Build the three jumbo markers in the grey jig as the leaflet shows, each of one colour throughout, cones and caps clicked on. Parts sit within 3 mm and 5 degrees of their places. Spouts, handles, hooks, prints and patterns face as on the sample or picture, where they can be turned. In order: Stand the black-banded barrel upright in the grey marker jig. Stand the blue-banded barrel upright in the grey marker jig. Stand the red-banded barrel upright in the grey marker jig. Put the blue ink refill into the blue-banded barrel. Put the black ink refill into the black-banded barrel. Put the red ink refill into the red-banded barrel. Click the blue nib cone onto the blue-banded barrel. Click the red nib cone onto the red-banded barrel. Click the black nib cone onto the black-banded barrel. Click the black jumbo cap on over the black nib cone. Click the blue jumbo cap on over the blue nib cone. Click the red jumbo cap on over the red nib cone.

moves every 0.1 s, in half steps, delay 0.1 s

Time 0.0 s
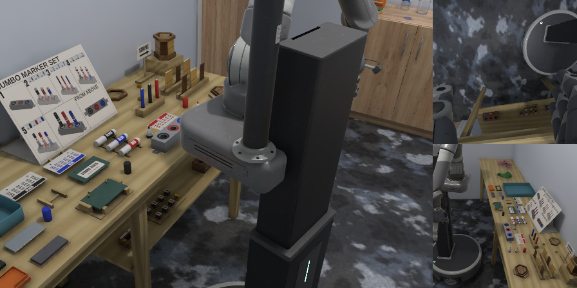C533 R614666580500600500435500424152t500408676i530590678m500590678r470590678e557523547

hold
Ri500503499r500503499
Ri500513494r500513494
Ri500520490r500520490
Ri500528483r500528483
Ri500521485r500521485
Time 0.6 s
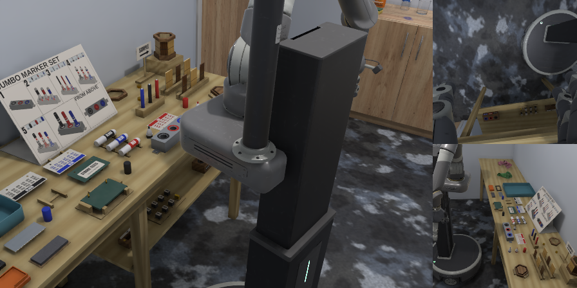C533 R614666580500600500435500424152t500408676i530611668m500590678r470611668e557523547

Ri500511491r500511491
Ri500505496r500505496
hold
Rt500501500i500507494m500499500r500507494
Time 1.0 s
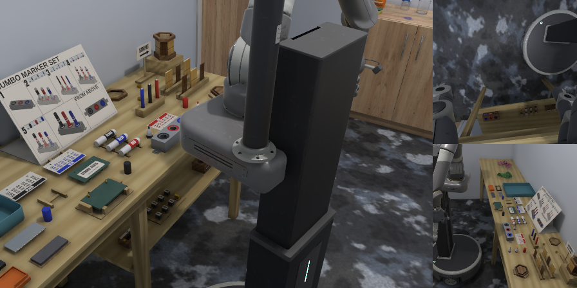C533 R614666580500600500435500424152t500407676i530620661m500590678r470620661e557523547

Rt500509500m500491500
R500498500t500512500m500488500
R500496500t500511499m500489499
Rt500509499m500490499
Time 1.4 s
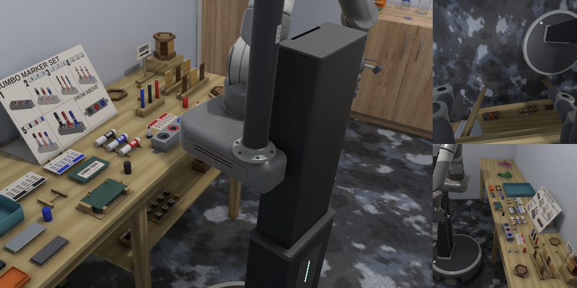C533 R614666580500600500435500424136t500419676i530625657m500578678r470625657e557523547

Rt500507500m500489500
Rt500507500m500488500
Rt500507500m500488500
R500504500t500507500m500488500
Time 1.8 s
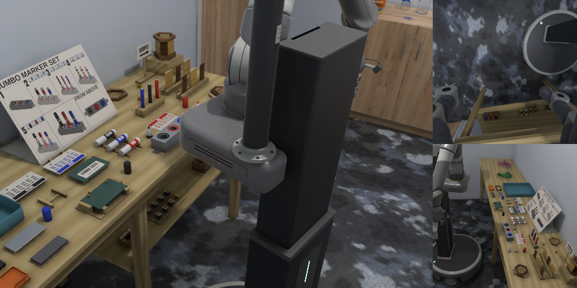C533 R614666580500600500435500424114t500427676i530625657m500564678r470625657e557523547

R500518500t500508500m500488500e500518500
R500534500t500508499m500488500e498536499
R498546499t500509500m500488500e500544500
R500548500t500509500m500488500e503544502
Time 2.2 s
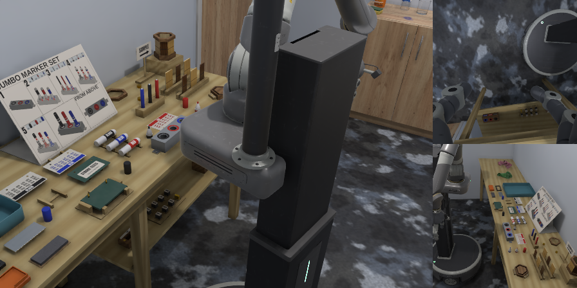C533 R613673580500600500435500424091t500436676i530625657m500550678r470625657e557530547

R500544500t500510500m500488500e502542501
R500532500t500510500m500488500e496536495
R498514499t500510500m500488500e496520495
Rt500510500m500488500
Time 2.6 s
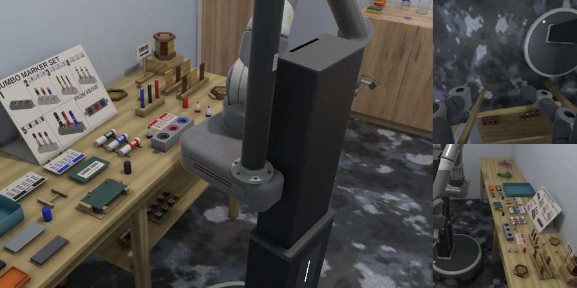C533 R613680580500600500435500424066t500446676i530625657m500535678r470625657e557537546

R500500500t500511500m500495500
Rt500512500m500495500
Rt500512500
Rt500512500m500498500
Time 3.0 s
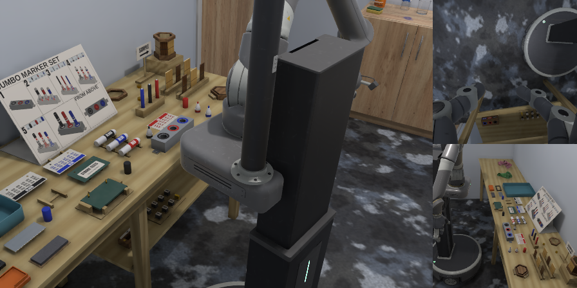C533 R613680580500600500435500424048t500457676i530625657m500528678r470625657e557537547

hold
R499500502t500506498i500498501m500489497r500498501
R496500507499498502500t500504500i500500499m500499500r500500499
R491502510499496502500t500507499i500499500m500492498r500499500
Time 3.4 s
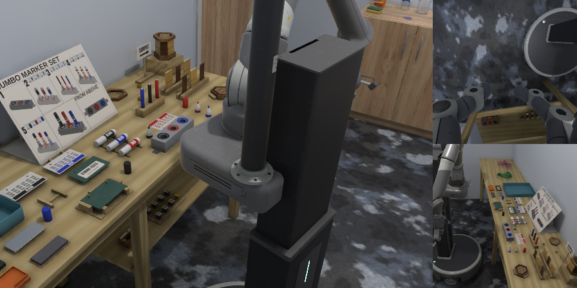C533 R613680581500600500435500424031t500467675i530623658m500522677r470623658e557537547

R487502515499494502500t500514496i500495504m500484494r500495504
R482502519499492502500t500502500i500501499m500505501r500501499e484508516
R479502524498492503500i500502499r500502499e481510521
R474502528498490503500e484512520
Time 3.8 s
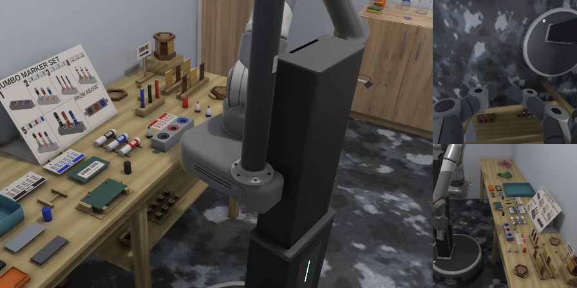C533 R610680584498600499439498421020t500475674i530622659m500518676r470622659e555538549

R472504531497488505500e481512521
R465504534497486505500e479514524
R460502538497486505500e473514525
R456504540497484505500e469516528
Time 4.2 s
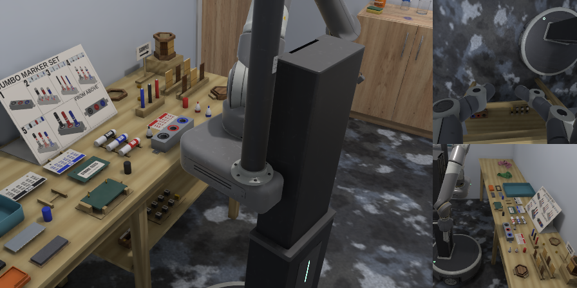C533 R603681591495600496446494416032t500471675i530624657m500527678r470624657e551541554

R451504544497482505500e467518528
R445502545497482505500e462518527
R439502548496482507500e458520527
R431502548496480507500e453522526
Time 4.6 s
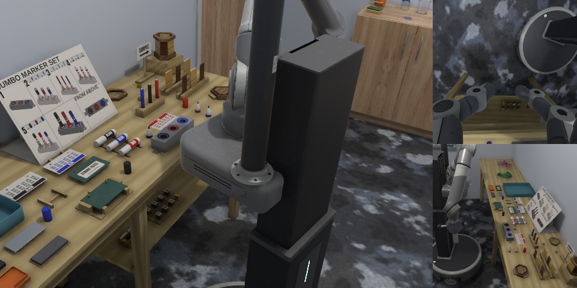C533 R592682601492599492458489410032t500471675i530624657m500527678r470624657e543544560

R427504547496478507500e449522526
R423502547496476507500e445524523
R415502547496476507500e442526521
R408502547496474507500e437526518
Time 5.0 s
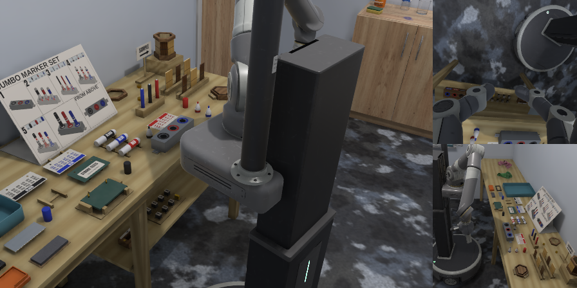C533 R573682613489598486477484404032t500471675i530624657m500527678r470624657e529551567

R403500543496474507500e434526516
R398502540496474507500e432528512
R393502536496472507500e429530508
R388500533496472507500e427530504
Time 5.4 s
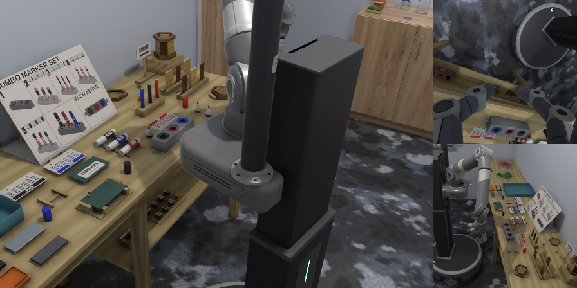C533 R550682622488597480499479402032t500471675i530624657m500527678r470624657e513557569

R383500527497472508500e426530498
R379500522497472508500e425532493
R376500515496472507500e426532488
R375498510496470507500e427532487
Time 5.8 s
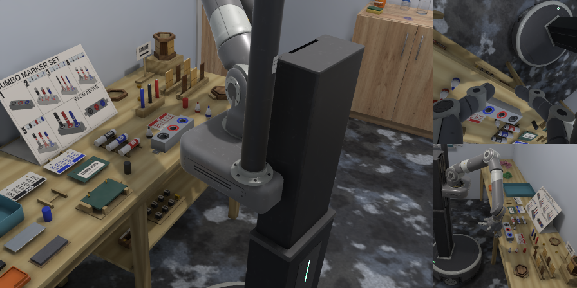C533 R524682627488596474521477405032t500471675i530624657m500527678r470624657e497564568

R374500501496470507500e427532482
R374500494496472507500e429532476
R374500490496472507500e431532473
R376500484496472507500e435530471
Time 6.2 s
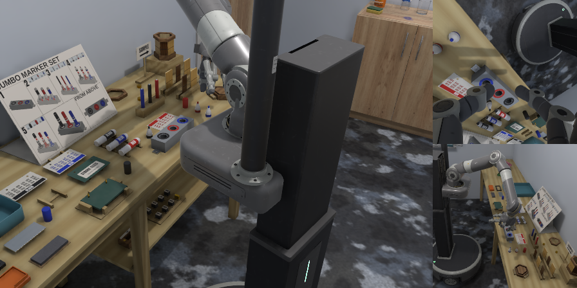C533 R496682626490594468542475413032t500471675i530624657m500527678r470624657e481571563

R379502476496472507500e439528466
R382502471496474507500e443530464
R387500467496474507500e445530463
R393500462496474507500e449526461
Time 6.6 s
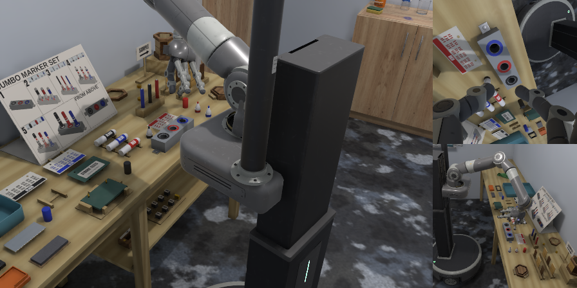C533 R470682620494593463561474425032t500471675i530624657m500527678r470624657e467578555

R398500458496476507500e452526460
R407502456497478505500e458524462
R414502456497480505500e463522463
R421502456497480505500e466522465
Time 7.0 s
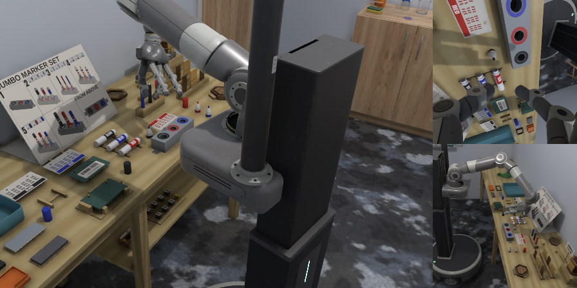C533 R449682610497592460574475437032t500471675i530624657m500527678r470624657e458583546

R427502455495482504500e470520465
R434502458496484502500e475518469
R444500462498486503500e479512471
R454502464498488503500e481512475
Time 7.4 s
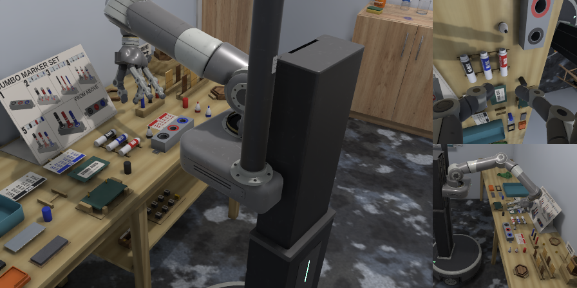C533 R434683601501591458582475448032t500471675i530624657m500527678r470624657e452587539

R461502469496490502500e486512478
R469502474496490502500e490510486
R476500482e492508487
R485500487499496502500
